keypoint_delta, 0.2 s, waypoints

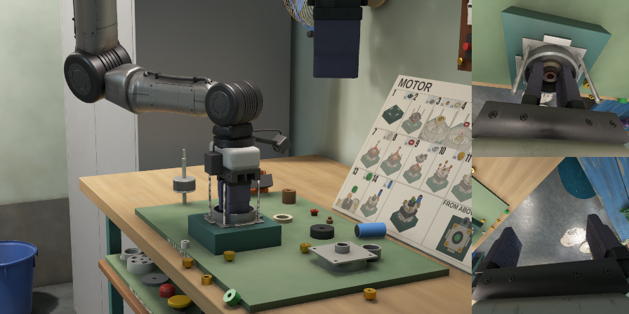R 93 58 708, 0 100 0, -10 0 -99, 94. L -3 343 1216, 0 100 -1, 42 0 -91, 22. Base. Camera 418, 0 21 98, 100 0 0

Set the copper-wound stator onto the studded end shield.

L500491500
